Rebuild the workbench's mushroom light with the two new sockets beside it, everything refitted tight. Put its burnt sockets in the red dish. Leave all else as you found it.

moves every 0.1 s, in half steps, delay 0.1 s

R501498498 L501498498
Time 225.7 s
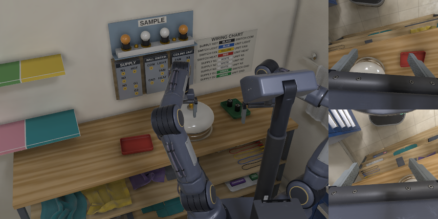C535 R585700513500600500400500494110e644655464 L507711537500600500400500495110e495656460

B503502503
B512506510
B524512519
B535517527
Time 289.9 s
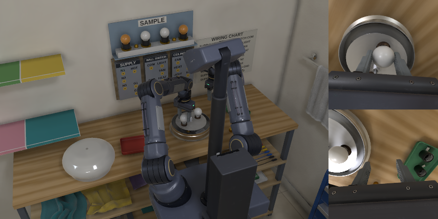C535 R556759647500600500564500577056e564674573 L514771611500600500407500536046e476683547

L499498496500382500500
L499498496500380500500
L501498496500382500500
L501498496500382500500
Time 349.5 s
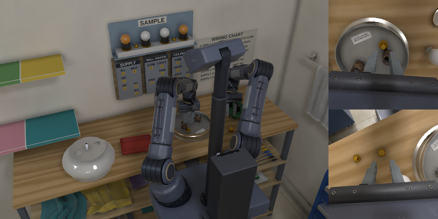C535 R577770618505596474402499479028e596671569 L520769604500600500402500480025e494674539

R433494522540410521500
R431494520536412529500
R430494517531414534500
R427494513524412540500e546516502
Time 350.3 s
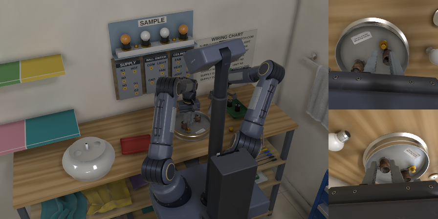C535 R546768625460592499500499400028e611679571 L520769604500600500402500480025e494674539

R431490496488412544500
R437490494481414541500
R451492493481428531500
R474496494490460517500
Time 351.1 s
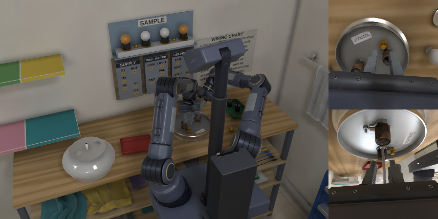C535 R530765624448569450569500427028e605705591 L520769604500600500402500480025e494674539

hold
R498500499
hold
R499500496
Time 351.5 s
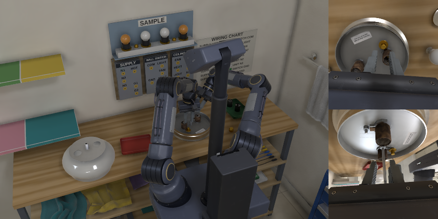C535 R530766625448569451569500427028e604705591 L520769604500600500402500480025e494674539

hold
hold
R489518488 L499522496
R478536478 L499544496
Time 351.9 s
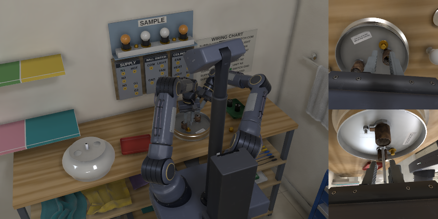C535 R529767624448570451569500427028e604705591 L520771604500600500402500480025e494675539

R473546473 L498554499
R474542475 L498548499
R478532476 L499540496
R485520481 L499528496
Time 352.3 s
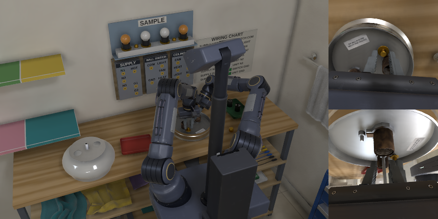C535 R524777619448569450569500427028e604708593 L520782604500600500402500480025e496679543

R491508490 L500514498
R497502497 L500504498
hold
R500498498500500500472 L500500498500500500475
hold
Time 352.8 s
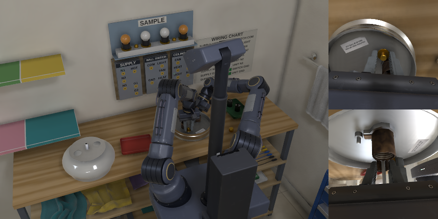C535 R523778618448569451569500427028e603709593 L520784604500600500402500480025e496680544

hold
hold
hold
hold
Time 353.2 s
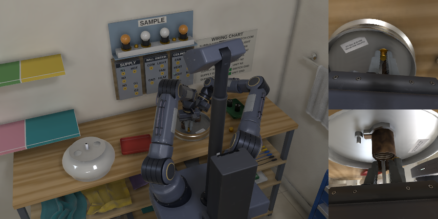C535 R523778618448569450569500427009e604709593 L520784604500600500402500480013e496680544

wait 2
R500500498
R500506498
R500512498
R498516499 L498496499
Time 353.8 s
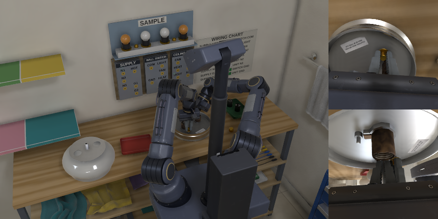C535 R523778618448569450569500428007e603709593 L520784604500600500402500480013e496680544

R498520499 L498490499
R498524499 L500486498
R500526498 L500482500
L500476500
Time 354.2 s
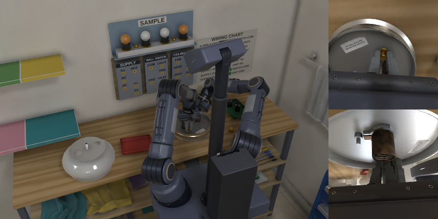C535 R523778618447568450569500428007e603710593 L520784604500600500402500480013e496680544

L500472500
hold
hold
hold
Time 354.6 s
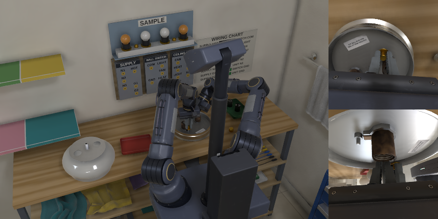C535 R523778618447568450569500428007e603710593 L520780604500600500402500480013e496679543

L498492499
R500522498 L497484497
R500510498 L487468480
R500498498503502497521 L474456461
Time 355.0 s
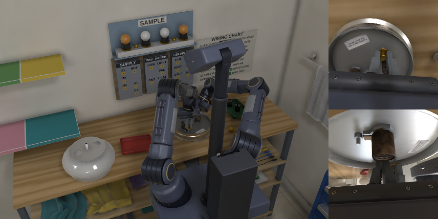C535 R523778618447568449569500428007e603710593 L520779603500600500402500480013e495677541

R500494498 L463466441
L458486426
R498494499501500498500 L455506422
R500498498 L455522424
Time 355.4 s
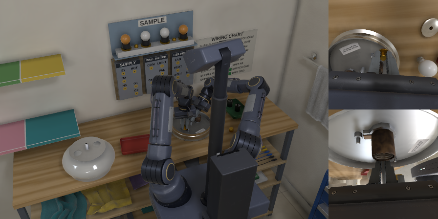C535 R523778618447569451568500427024e603709593 L512773590500600500402500480013e488667530

L463542439
R502496500 L473554455
R512476509 L484554475
R525452521 L493550489
